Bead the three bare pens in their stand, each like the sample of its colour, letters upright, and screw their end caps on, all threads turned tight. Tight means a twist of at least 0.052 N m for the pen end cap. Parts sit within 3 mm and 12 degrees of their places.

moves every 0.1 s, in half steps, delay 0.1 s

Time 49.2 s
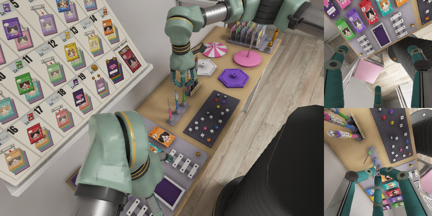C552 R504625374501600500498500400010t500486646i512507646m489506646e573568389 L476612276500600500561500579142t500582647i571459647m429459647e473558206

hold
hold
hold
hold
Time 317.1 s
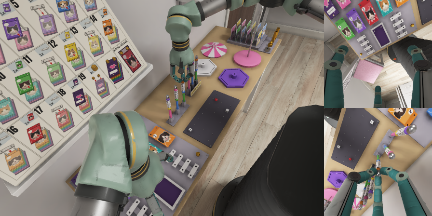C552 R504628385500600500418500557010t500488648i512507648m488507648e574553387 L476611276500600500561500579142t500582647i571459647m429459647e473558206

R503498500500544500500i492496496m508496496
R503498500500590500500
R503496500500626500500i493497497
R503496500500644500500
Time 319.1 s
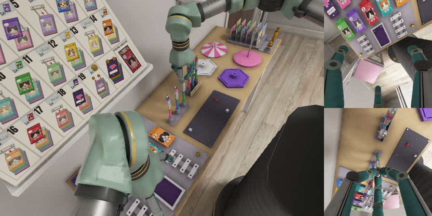C552 R504628385500600500564500423009t500488646i511506647m489506647e574557388 L476611276500600500561500579142t500582647i571459647m429459647e473558206

R504498498500654500500e494506498
R504496498500654500500
R504496498500654500500
R503496500500654500500
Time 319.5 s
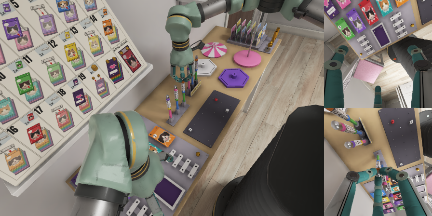C552 R504628385500600500487500401009t500488646i511506647m489506647e575558389 L476611276500600500561500579142t500582647i571459647m429459647e473558206

R503498500500654500500
R503498500500654500500
R503498500500654500500t500505498i492497496m506494496
R503496500500648500500
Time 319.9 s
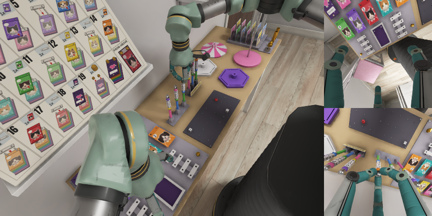C552 R504628385500600500419500442009t500488646i511506647m489506647e575559389 L476611276500600500561500579142t500582647i571459647m429459647e473558206

R503496500500610500500
hold
hold
hold
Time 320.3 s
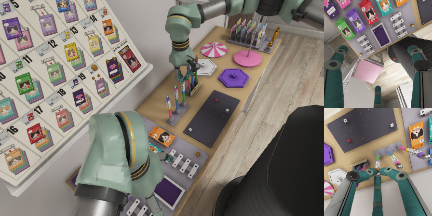C552 R504628385500600500400500503009t500488647i511506647m489505647e575561389 L476612276500600500561500579142t500582647i571459647m429459647e473558206

hold
hold
Rt500504498i495497498m506497497
Rt500501499i498499499m502499499
Rt500499500i501500500m499500500
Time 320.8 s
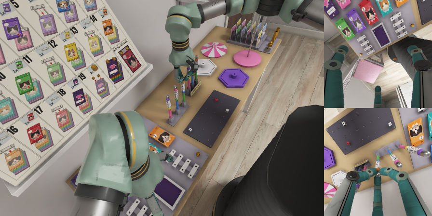C552 R504628385500600500400500506009t500488647i511506647m489505647e575561389 L476611276500600500561500579142t500582647i571459647m429459647e473558206

Rt500498500i502501500m498501500
Rt500497500i503502500m497501500
Rt500496500i503502500m497502500
hold
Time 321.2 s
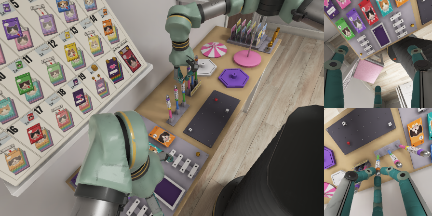C552 R504628385500600500400500506015t500485647i514508647m486507647e575561389 L476611276500600500561500579142t500582647i571459647m429459647e473558206

hold
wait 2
R503500500500494500500
R503500500500456500500
R503500500500410500500
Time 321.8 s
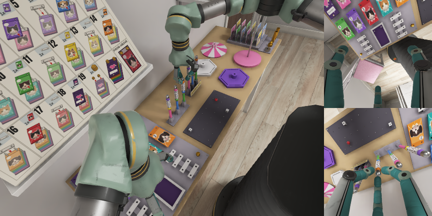C552 R504628385500600500400500505019t500482647i515509647m484508647e575561389 L476611276500600500561500579142t500582647i571459647m429459647e473558206

R503498500500374500500
R503496500500356500500
R504496498500350500500
R504496498500346500500
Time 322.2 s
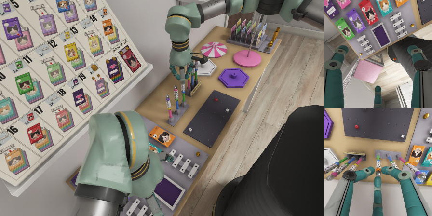C552 R504629385500600500417500445019t500482647i515509647m484508647e574560389 L476611276500600500561500579142t500582647i571459647m429459647e473558206

R504498498500346500500
R503498500500346500500
R503498500499346502500
R503498500499346502500
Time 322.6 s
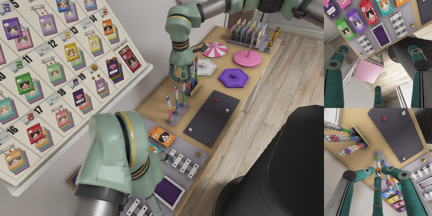C552 R504628385500600500483500401019t500482647i515509647m484508647e574558388 L476611276500600500561500579142t500582647i571459647m429459647e473558206

R503498500500346500500
R503496500500346500500
R503496500500344500500
R503496500500346500500
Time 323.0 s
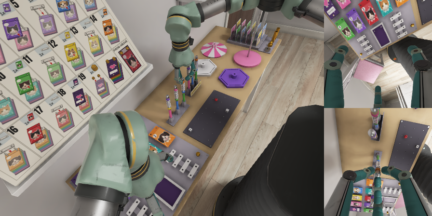C552 R504628385500600500561500421019t500482647i515509647m484508647e574557388 L476611276500600500561500579142t500582647i571459647m429459647e473558206

R504498501500346500500
R503498500500346500500
R504498498499346502500
R504498498499346502500
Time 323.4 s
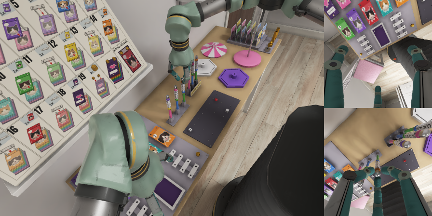C552 R504628385501600500598500480019t500482647i515509647m484508647e574556388 L476611276500600500561500579142t500582647i571459647m429459647e473558206

R504498501499346502500
R504498501500346500500
R503498500500346500500
R503496500500344500500
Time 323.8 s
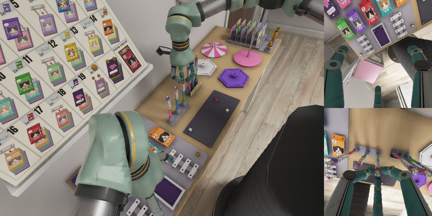C552 R504629385500600500575500566019t500482647i515509647m484508647e574555387 L476611276500600500561500579142t500582647i571459647m429459647e473558206

R503496500500344500500
R503496500500346500500
R503498500500346500500
R503498500499346502500
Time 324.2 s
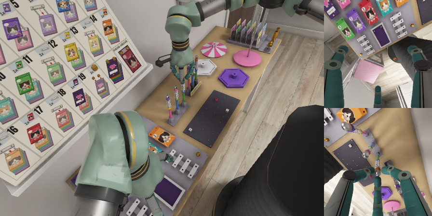C552 R504628385500600500502500600019t500482647i515509647m484508647e574554387 L476611276500600500561500579142t500582647i571459647m429459647e473558206

R503498500499346502500
R504498498500354500500
R504498498500392500500
R504498498500436500500
